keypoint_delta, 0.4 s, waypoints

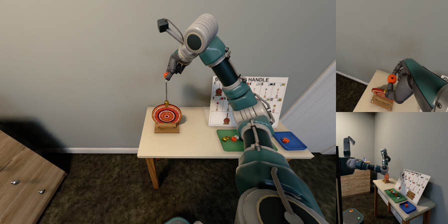R -6 223 471, -42 91 0, 2 1 100, 12, tips 18 28 107, 18 64 108, 7 45 63, -10 43 56, -22 42 51. Base. Head -25 42. Camera 554, 0 67 74, 100 0 0

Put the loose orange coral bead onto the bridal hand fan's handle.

R496503504500499514500499490t500504498i500494498m500500501r500499500l501500500 B500500500 E501500
